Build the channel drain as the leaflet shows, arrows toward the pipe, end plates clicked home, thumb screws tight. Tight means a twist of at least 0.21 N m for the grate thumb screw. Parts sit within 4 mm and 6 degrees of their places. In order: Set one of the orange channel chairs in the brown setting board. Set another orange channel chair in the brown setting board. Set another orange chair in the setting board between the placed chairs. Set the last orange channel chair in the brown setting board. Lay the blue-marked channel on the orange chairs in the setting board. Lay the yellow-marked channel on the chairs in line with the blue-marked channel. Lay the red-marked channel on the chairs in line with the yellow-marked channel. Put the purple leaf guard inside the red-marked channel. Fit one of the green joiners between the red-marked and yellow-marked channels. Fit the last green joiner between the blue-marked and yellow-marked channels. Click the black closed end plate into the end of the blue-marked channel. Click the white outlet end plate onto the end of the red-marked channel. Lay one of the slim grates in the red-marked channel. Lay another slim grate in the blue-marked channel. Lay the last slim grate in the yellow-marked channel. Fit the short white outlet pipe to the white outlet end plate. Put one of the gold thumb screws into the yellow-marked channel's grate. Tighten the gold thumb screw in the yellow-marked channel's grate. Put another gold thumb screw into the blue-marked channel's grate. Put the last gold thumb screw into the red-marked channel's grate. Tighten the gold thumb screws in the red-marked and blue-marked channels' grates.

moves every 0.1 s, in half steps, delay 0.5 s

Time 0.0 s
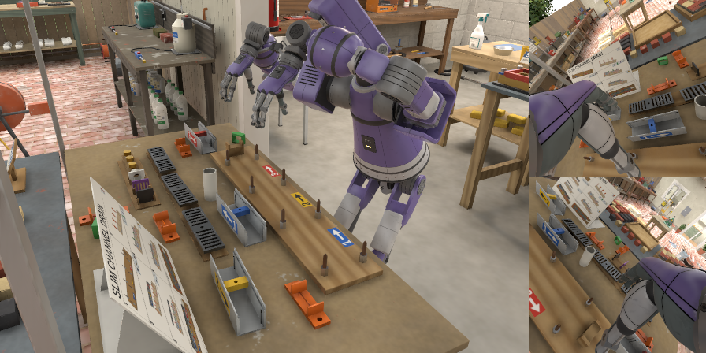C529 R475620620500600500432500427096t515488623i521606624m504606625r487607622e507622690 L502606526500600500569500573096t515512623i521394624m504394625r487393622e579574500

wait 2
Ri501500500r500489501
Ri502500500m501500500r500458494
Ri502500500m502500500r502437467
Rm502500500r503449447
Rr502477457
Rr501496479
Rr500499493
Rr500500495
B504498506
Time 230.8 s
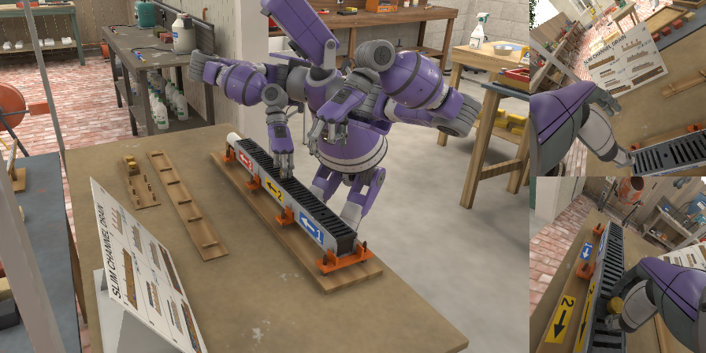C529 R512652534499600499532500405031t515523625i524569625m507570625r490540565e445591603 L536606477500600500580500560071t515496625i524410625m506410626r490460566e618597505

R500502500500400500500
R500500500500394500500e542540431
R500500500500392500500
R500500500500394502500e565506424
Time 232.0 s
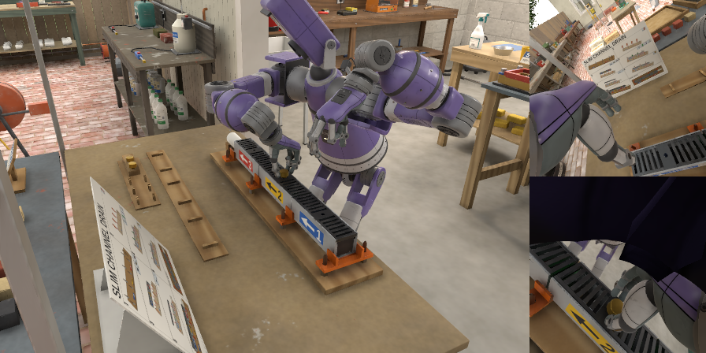C529 R512652534501600500563500577031t515523625i524569625m507570625r490540566e467607575 L536606477500600500580500560071t515496625i524410625m506410626r490460566e618597505

R500502500500504500500
R498502500500506500500t500506500i500495500m500496500
R498500502500506500500t500500499i499495500m500496500
R500500502500508500500i500495500m500495500
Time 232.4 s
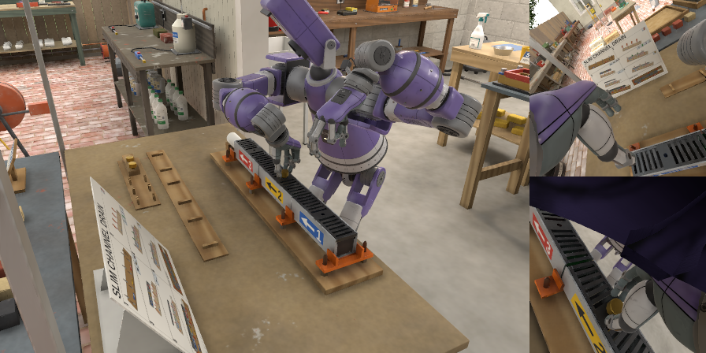C529 R512652534500600500555500583031t515523625i524569625m507570625r490540566e468606574 L536606477500600500580500560071t515496625i524410625m506410626r490460566e618597505

R500500500500512500500i500495500m500501500
R500500500500520500500t501506499i500499499m500499499
R500500500500534500500t501513497i499497498m499496498r500500498e475496520
R500500500498562500500t501515497i498496498m499494498r500500497
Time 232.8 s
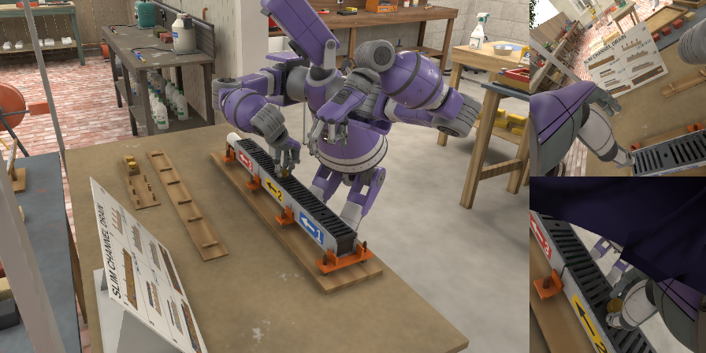C529 R511652534500600500558500581023t515527625i524563625m507565625r490540566e467606575 L536606477500600500580500560071t515496625i524410625m506410626r490460566e618597505

R500500500498590500500t502513497i499495498e436494560
R500500500498606498500r500500497
R500500498500608498500i499493498m500494498r500500497e439482574
R500500498500608498500t501514496m500492497
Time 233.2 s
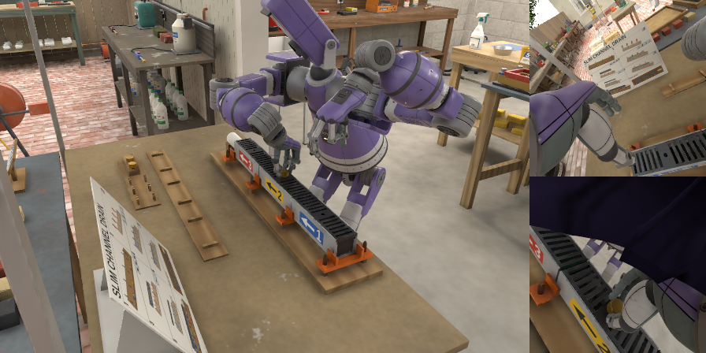C529 R512652534499600500570500571021t515527624i524562625m506565625r490540566e464606577 L536607477500600500580500560071t515496625i524410625m506410626r490460566e618597505

R500500498500604498500t501515496i498492498r500500497e464448566
R500500498498596498500t501516496m500491497e483426555
R498500498498584500500r500501497e506406538
R498500498500578500500
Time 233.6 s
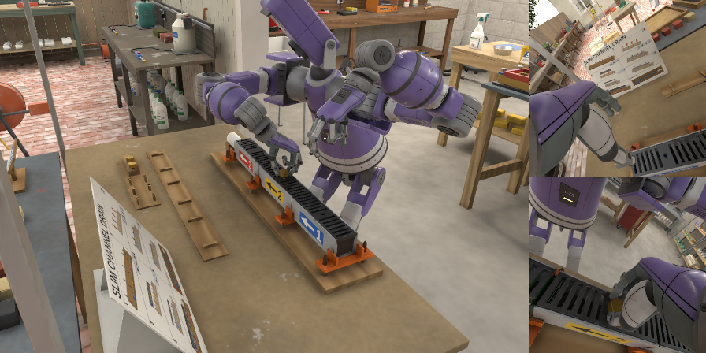C529 R512652534499600500600501505020t515529624i524562625m506565625r490540562e450604591 L536606477500600500580500560071t515496625i524410625m506410626r490460566e618598505

R498500498500568500500e541396513
R498502500500564500500t502514496m500492497r500501498e542418503
R498502500500564500500t502515495i498491497m500491496e522466497
R498502500500572500500r500501499e497520484
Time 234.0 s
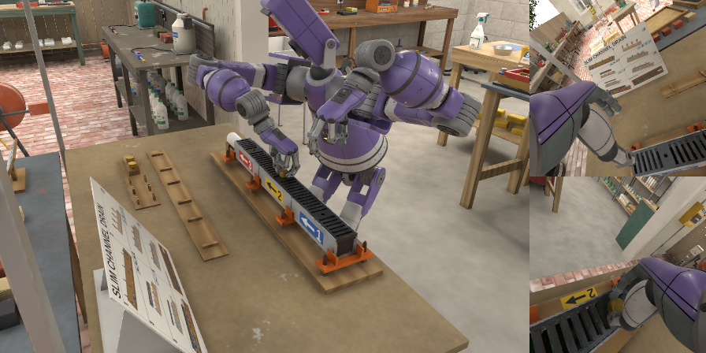C529 R512652534499600500579500439019t514529624i524562625m506565625r490541559e446589603 L536607477500600500580500560071t515496625i524410625m506410626r490460566e618598505

R498502498500584500500e498540466
R498500496498596500500r500501500
R498500498498606500500
R498500498500610502500e572478429
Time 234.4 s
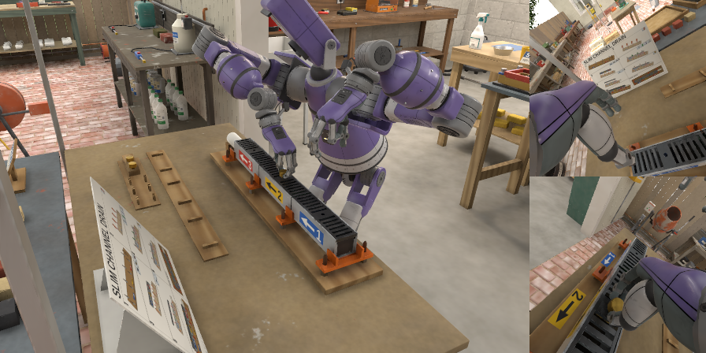C529 R512652534500600500541500409019t514529624i524562625m506565625r490542556e453573604 L536606477500600500580500560071t515496625i524410625m506410626r490460566e618597505

R498500498500608500500
R498500500500608500500
R498500500500606500500e550552431
R498500500500610502500e534584432
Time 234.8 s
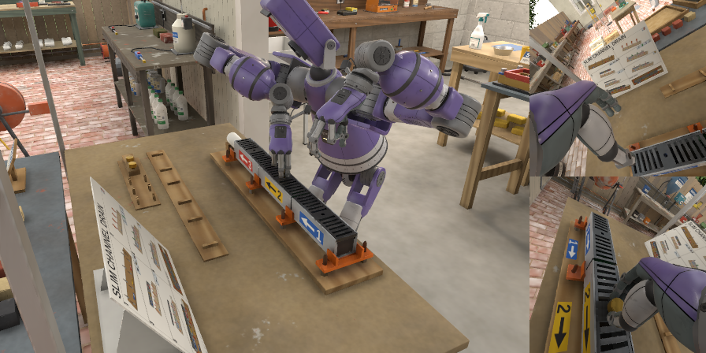C529 R512652533500600500474500403019t515529624i524562625m506565625r490543556e457577595 L536606477500600500580500560071t515496625i524410625m506410626r490460566e618597505

R498500500500606500500
R500500502500580502500
R500500502500540502500
Rt501513497i499493498m500493498
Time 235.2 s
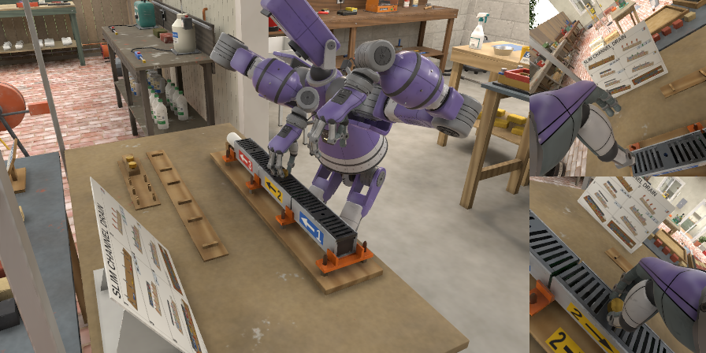C529 R512652533500600500412500452019t514529624i524561625m506565625r490543556e472580580 L536606477500600500580500560071t515496625i524410625m506410626r490460566e618597505

Rt501511498i499494498m500494498
Rt501512497
R500500502500498500500t501506499i499497499m500497499
R500500502500494500500t500500499i499500500m500500499
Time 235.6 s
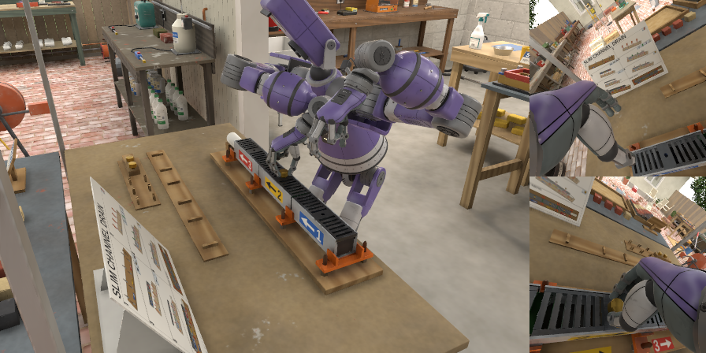C529 R512652533500600500400500507019t514529624i524561625m506564625r490543556e478589572 L536606477500600500580500560071t515496625i524410625m506410626r490460566e618597505

R500500500500484500500t500499500i500501500m500501500
R500500500500472500500t500499500i500501500m500502500
R500500500500448500500t500499500i500502500m500502500
R500502500500416500500t500498500i500503500m500503500
R500500500500396500500t499497500i500503500
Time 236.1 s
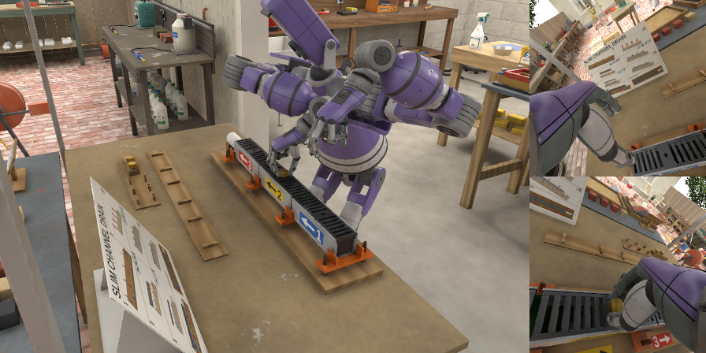C529 R512652533500600500400500506021t515527624i524562625m507565625r490543556e478588572 L536606477500600500580500560071t515496625i524410625m506410626r490460566e618597505

R500500502500392500500e431492556
R500500502500392500500t500499500i500504500m500501500r500499503
R500500500502390500500r500499505
R500500500502388500500r500499505e423524579
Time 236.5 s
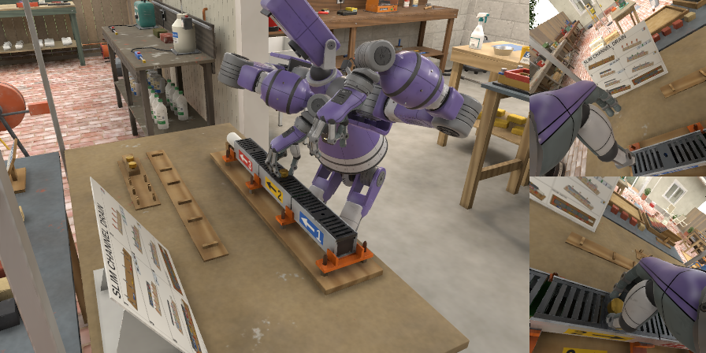C529 R512652533500600500406500467026t515525624i524564625m507568625r490543556e472587576 L536606477500600500580500560071t515496625i524410625m506410626r490460566e618597505

R500500500500388498500r500499505
R500500502500396498500r500499505e450518567
R498500500500406498500r500498504e471500550
R498498498500416498500
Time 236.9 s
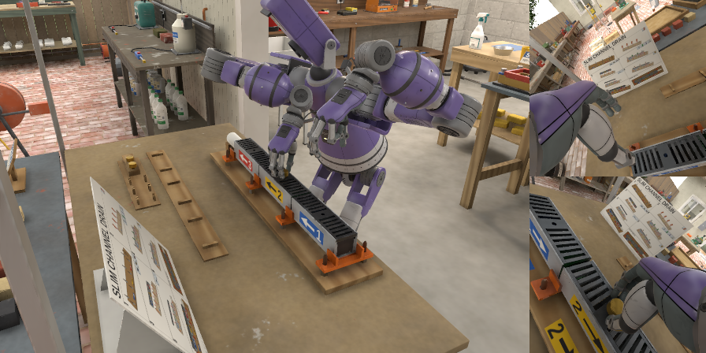C529 R512652533499600500458500409030t514523624i524569625m507569625r490542559e456588589 L536606477500600500580500560071t515496625i524410625m506410626r490460566e618597505

R500498496500420498500
R500500498500422498500e492540497
R498500498500420500500
R500500500500410500500
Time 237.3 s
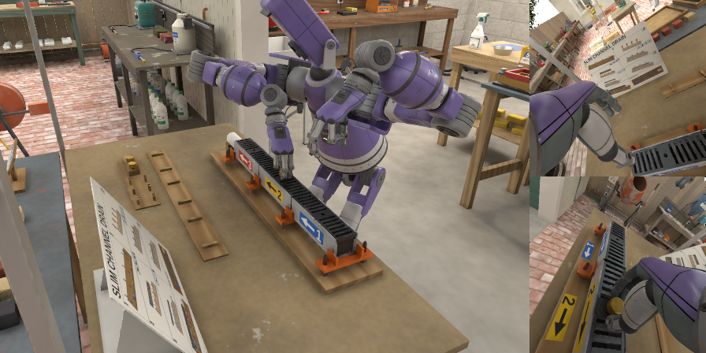C529 R512653534499600500534500406031t514523624i524569625m507569625r490541565e446590603 L536606477500600500580500560071t515496625i524410625m506410626r490460566e618597505

R500500500502400500500e523556446
R500502500502394500500
R500500500500392500500e551528427
R500502500500390502500
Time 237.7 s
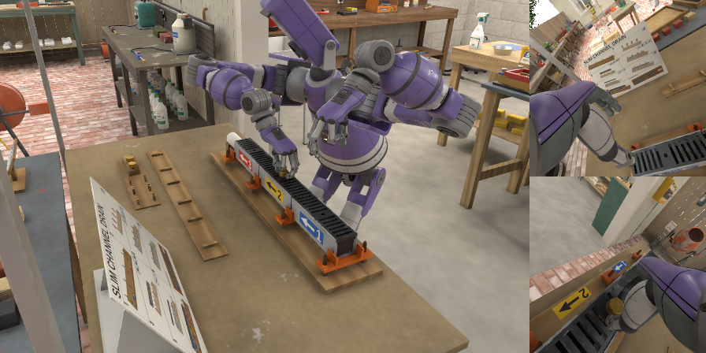C529 R512652534499600500581500441031t514523624i524569625m507569625r490540566e444598603 L536607477500600500580500560071t515496625i524410625m506410626r490460566e617598504

R500500500498390502500e571502423
R500502500500390502500e576490431
R500500500500394504500e576470441
R500500500500430504500
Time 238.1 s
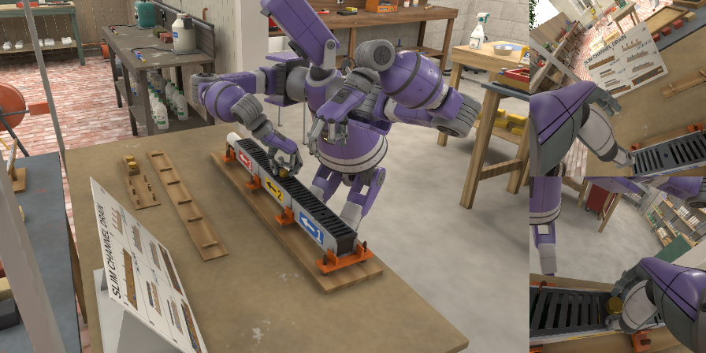C529 R512652534500600500599500514031t514523624i524569625m507569625r490540566e451609590 L536606477500600500580500560071t515496625i524410625m506410626r490460566e618597505

R500500500500472504500
hold
hold
R498500498
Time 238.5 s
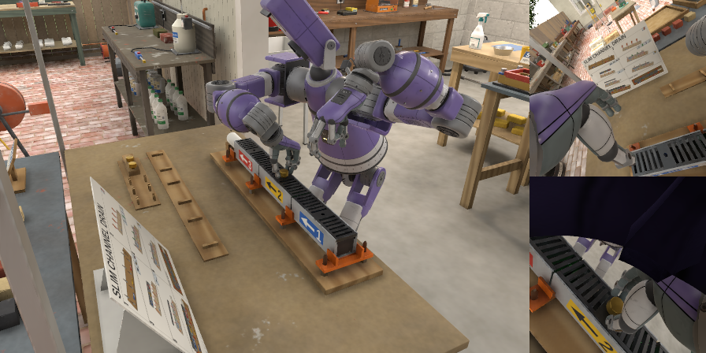C529 R512652534501600500559500581031t515523624i524569625m507569625r490540566e466607575 L536606477500600500580500560071t515496625i524410625m506410626r490460566e618597505

hold
Rt500505500i500495500m500495500
R500498500500504500500
R500498500500506500500i500495500m500495500
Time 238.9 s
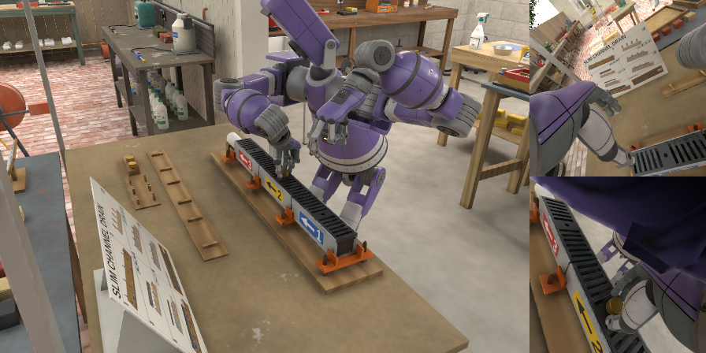C529 R512652534500600500548500588031t515523624i524569625m507569625r490540566e469606573 L536606477500600500580500560071t515496625i524410625m506410626r490460566e618597505

R500500500500506500500t500504500i500495500m499500500
R500500500500506500500t501500500i500499500m500499500
R500500500500508500500t501506499i499497499m500496499
R500500498500514500500t501511497i498495498m500494498r500500497
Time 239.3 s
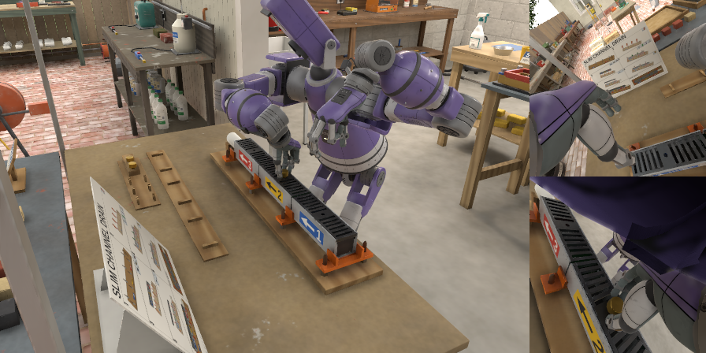C529 R511652534500600500549500587024t515527624i524566625m507566625r490540566e469606573 L536606477500600500580500560071t515496625i524410625m506410626r490460566e618597505

R500500498500524500500t501512497i499494498
R500500500498544500500t501512497i499493498m499493498r500500497e467496524
R500500500498576500500r500500497
R500500500500598500500t502512497i499493498e432494562
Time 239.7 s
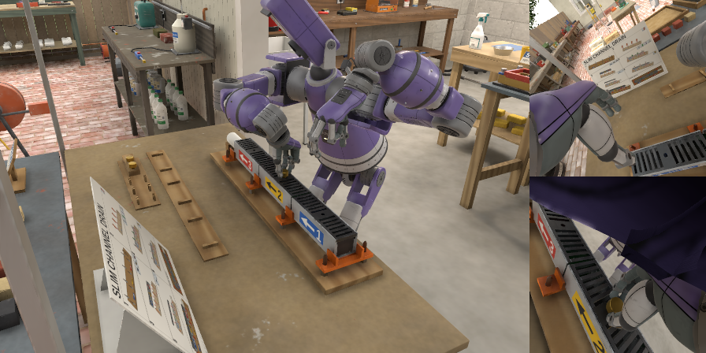C529 R511652534500600500554500584022t515528624i524565626m507566626r490540566e468606574 L536606477500600500580500560071t515496625i524410625m506410626r490460566e618597505

R500500500500608498500t502514496i499492498m500493497r500500497
R500500500498606498500t502516496m500492497r500501497e439478574
R500500500498608498500t502517495i498491498
R500500500498604498500r500501498e464448568
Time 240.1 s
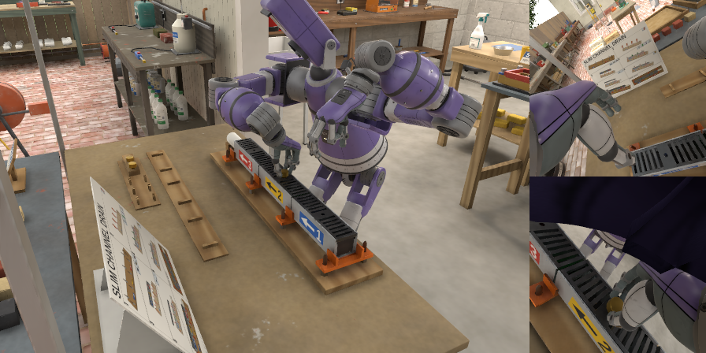C529 R512652534499600499579501561020t514529624i524564625m506565625r490540562e461606579 L536607477500600500580500560071t515496625i524410625m506410626r490460566e618598505

R500500500500596498500r500501498
R502502498500588498500e507402540
R502500498500576498500
R500500498500566500500t503517495r500502499
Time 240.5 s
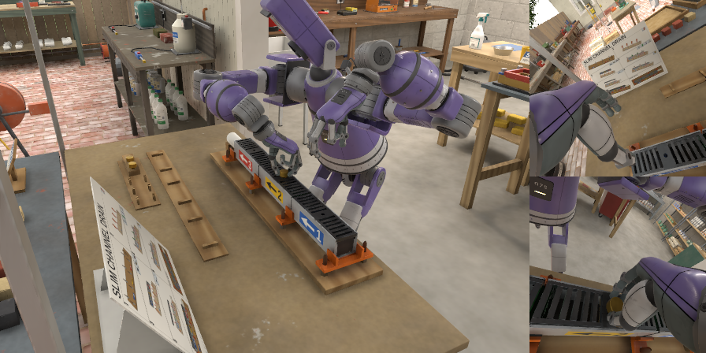C529 R512652534499600500599501486019t514529624i525564625m506564625r490541558e448601595 L536606477500600500580500560071t515496625i524410625m506410626r490460566e617598505

R500502500500560500500e540424503
R500502500500562500500e524464496
R500502500500570500500e501512486
R500502498500576500500e490540473
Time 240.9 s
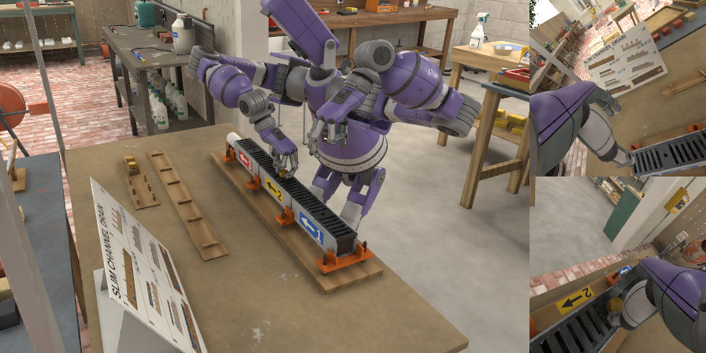C529 R512652534499600500570500428019t514529624i524563626m506564625r490542556e448583604 L536606477500600500580500560071t515496625i524410625m506410626r490460566e618597505

R500502498500584500500
R500502498500598500500
R498502498498608500500
R498502498498610500500e577488427
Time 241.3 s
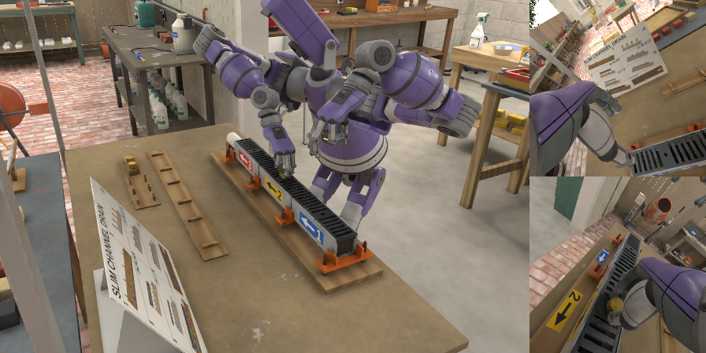C529 R512652534499600500530500405019t514530624i524563626m506564625r490544555e453575603 L536606477500600500580500560071t515496625i524410625m506410626r490460566e618597505

R498500498500608500500e568514428
R498500498500608500500e547562425
R498502500502612500500e541580427
R498502500502610500500
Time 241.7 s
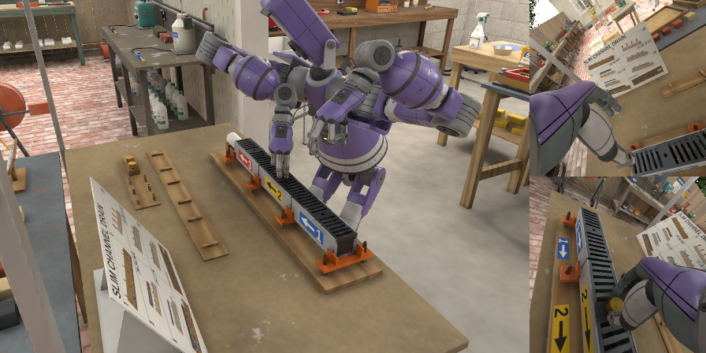C529 R512652533500600500462500407019t514529624i524563626m506564625r490544555e460576592 L536606477500600500580500560071t515496625i524410625m506410626r490460566e618597505

R500502500502582502500
R500500502502542502500
R498500502502514500500
hold
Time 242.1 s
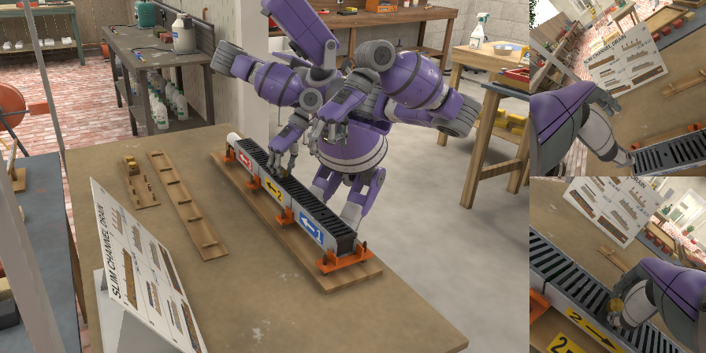C529 R512652533500600499407500463019t514529624i524563626m506564625r490544555e472585577 L536606477500600500580500560071t515496625i524410625m506410626r490460566e618597505

hold
R500502502502496500500t502509498i499496499m500496499
R500502502502488500500t499500500i500499500m500499500
R498500500502478500500t500499500i500501500m500501500
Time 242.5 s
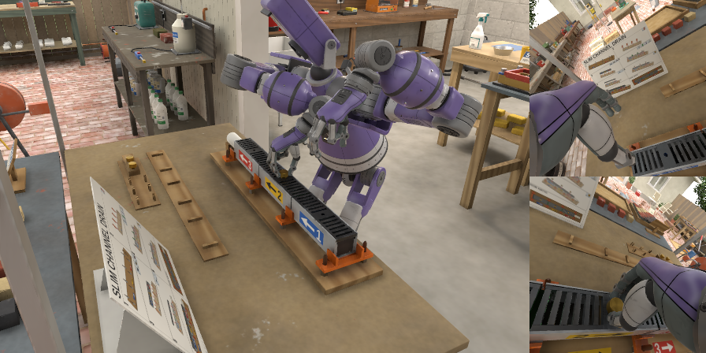C529 R512652533499600499400499500019t514529624i524563626m506564625r490544555e477588573 L536606477500600500580500560071t515496625i524410625m506410626r490460566e618597505

R500500500502462500500t499498500i500501500m500502500
R500502500502430500500t500499500i500503500m500503500
R500502500500400500500t500498500i500503500m500503500e441486546
R500500502500386500500t500496500i500506500m500504500r500498504
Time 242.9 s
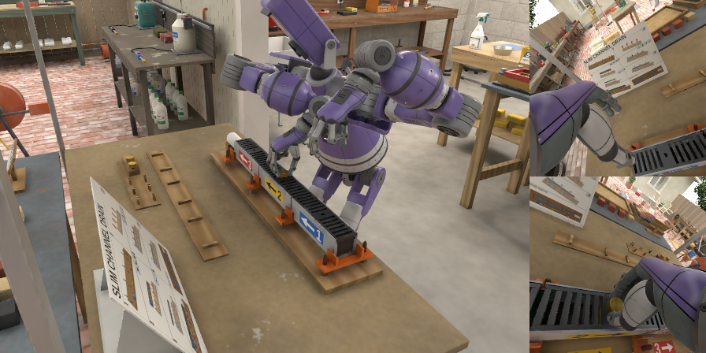C529 R512652533499600499400499496020t514528624i524564626m506564626r490544555e476588573 L536606477500600500580500560071t515496625i524410625m506410626r490460566e618597505

R500498502502384500500i500504500r500497506e418502571
R500500502502382498500t501499500r500497506
R500500502500384498500r500499506e423524583
R500500500500392498500t501501500
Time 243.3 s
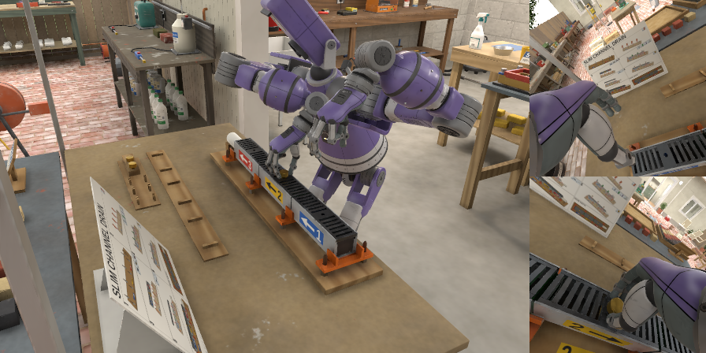C529 R512653533499600500414499449026t514525625i524566626m506567626r490544555e469586579 L536607477500600500580500560071t515496625i524410625m506410626r490460566e618597505

R500498500500402500500r500500503e460510559
R500500500500408498500r500500502
R500498498500416498500
R500500498500422498500e489524509
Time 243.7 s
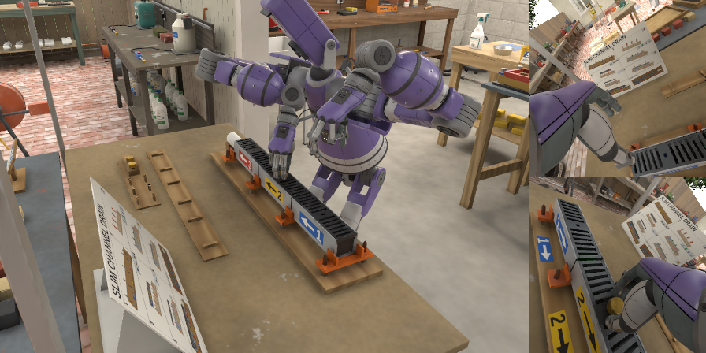C529 R512653533499600500483500401032t515523625i524570626m506570626r490540562e452589595 L536606477500600500580500560071t515496625i524410625m506410626r490460566e618597505

R500500498500420498500
R500500498502418498500e497550482
R500500500500416500500
R500500500500406502500
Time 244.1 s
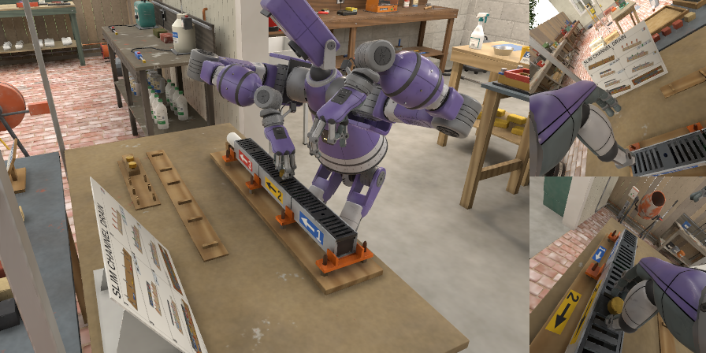C529 R512653534499600500549501413031t515524625i524570626m506570626r490540566e445592604 L536606477500600500580500560071t515496625i524410625m506410626r490460566e618598505

R500502500500392502500
R500500500500386500500e555528420
R500500500500382500500
R500500500500382502500e579502417
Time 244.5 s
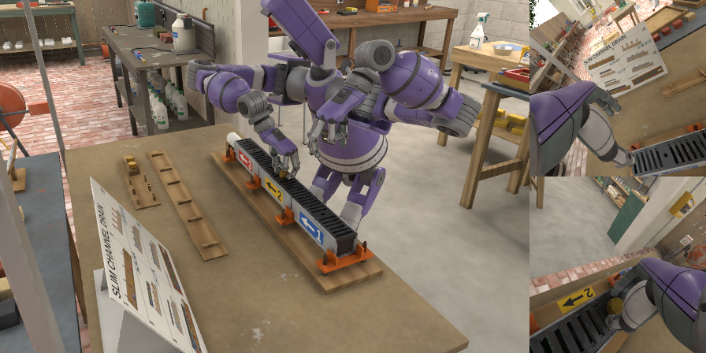C529 R512652533500600500590500456031t515524625i524570626m506570626r490540566e445601600 L536606477500600500580500560071t515496625i524410625m506410626r490460566e618597505

R500500500500384504500e582482429
R500500500500416504500e563472450
R498500500502464504500
hold
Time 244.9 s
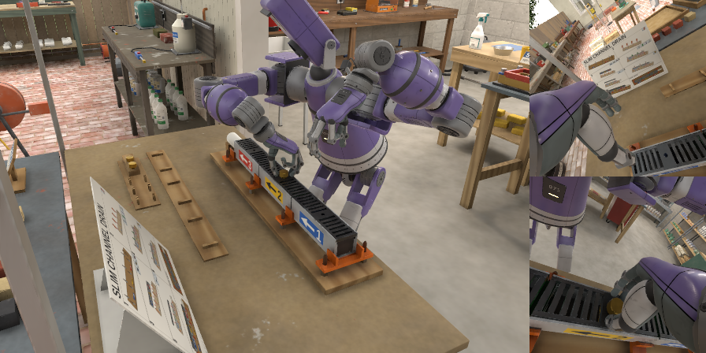C529 R512652534500600499593500536031t515524625i524570626m506570626r490540566e455609585 L536607477500600500580500560071t515496625i524410625m506410626r490460566e618597505

hold
R500500500498504500500t500502500i499497500m501498500
R502498500498506500500t500506500i499493500m501494500
R500498500500506500500
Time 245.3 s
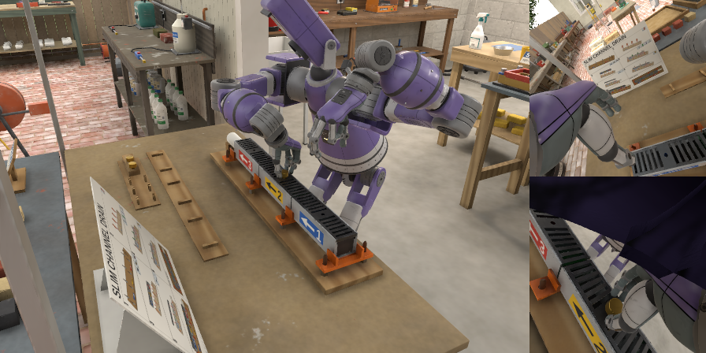C529 R512653534500600500557500582031t515524625i524570626m506570626r490540566e467606575 L536607477500600500580500560071t515496625i524410625m506410626r490460566e618598505

R500500500500506500500t500501500i500493500m500494500
R500500500500508500500i500493499m500494499
R500500500500512500500t500505499i500497499m499498499
R500500500500520500500t501513497i499496498m499496498r500500498
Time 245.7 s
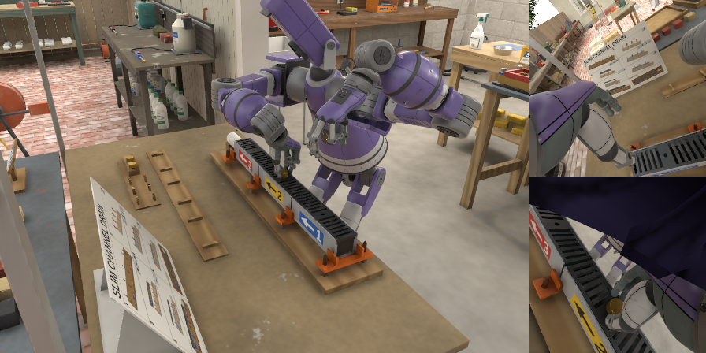C529 R512652534500600499558500581027t515525625i524567626m507568626r490540566e467606575 L536606477500600500580500560071t515496625i524410625m506410626r490460566e618598505

R500500498500534500500t502519495i499493497m499494497r500500497e477494519
R500500500500568500500t503520494i499491497m500493497
R500500500498600500500m500492497r500500497e430492567
R500500500498614500500r500500497
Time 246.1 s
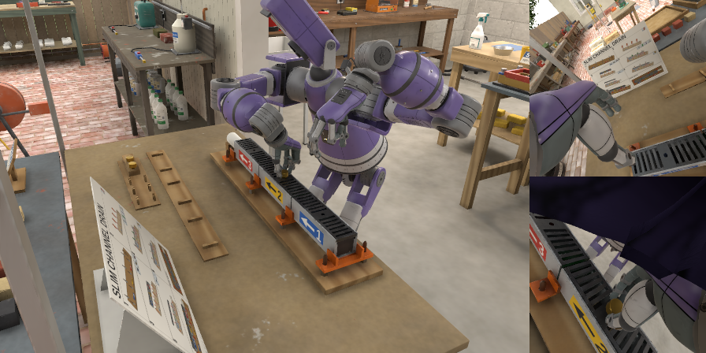C529 R512652534500600500563500577022t515525625i524562626m507563626r490540566e466606576 L536606477500600500580500560071t515496625i524410625m506410626r490460566e618598505

R500500500500618498500t503518495e435472584
R500500500500614498500i498490497r500500497
R498500500498606498500e472434566
R500500500498592498500
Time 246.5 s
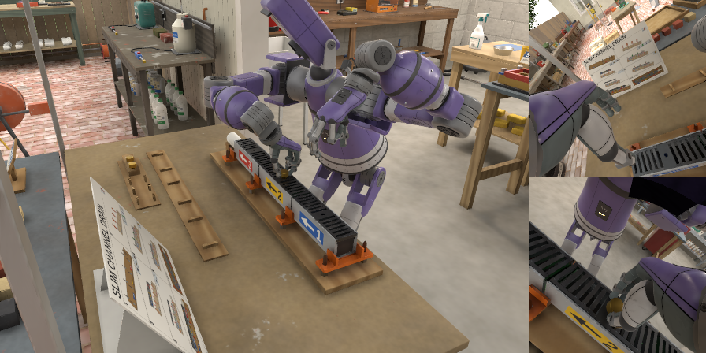C529 R512652533499600499592501539019t514528624i524562625m506563625r490540563e456605584 L536607477500600500580500560071t515496625i524410625m506410626r490460566e618597505

R500500500498574498500t504518495r500501498e512410531
R500500500500564500500
R500500500500564500500
R500500502500562500500r500501499e536434502
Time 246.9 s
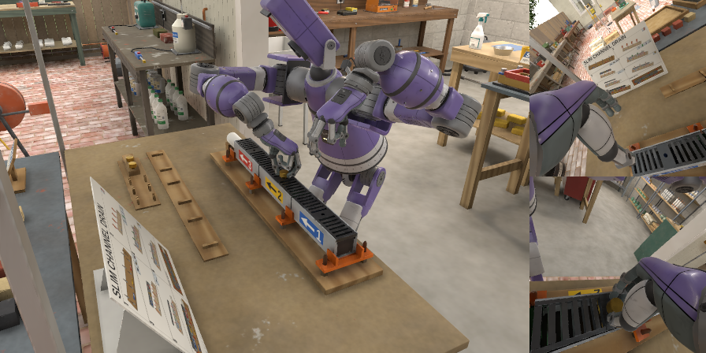C529 R512652533499600500591501458019t514528624i525562626m506563625r490540559e446596600 L536606477500600500580500560071t515496625i524410625m506410626r490460566e618598505

R500502502500560500500e512484495
R500502500500560498500e493524486
R500500498500562498500r500501499e489540479
R500500498500582500500
